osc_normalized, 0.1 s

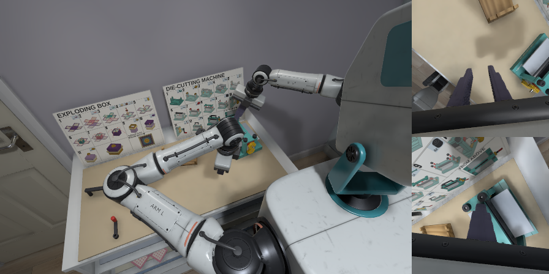R 638 -24 119, 22 27 -94, -58 -74 -35, 0. L 393 139 136, 26 -1 -97, 82 -52 23, 35. Base. Camera -36 302 784, 67 -17 -73, -31 -95 -6

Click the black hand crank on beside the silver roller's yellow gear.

[0.000, 0.000, 0.000, 0.000, 0.000, 0.000, 1.00, -0.023, 0.092, -0.008, -0.036, 0.020, 0.110, 0.45, 0.000, 0.000, 0.000]
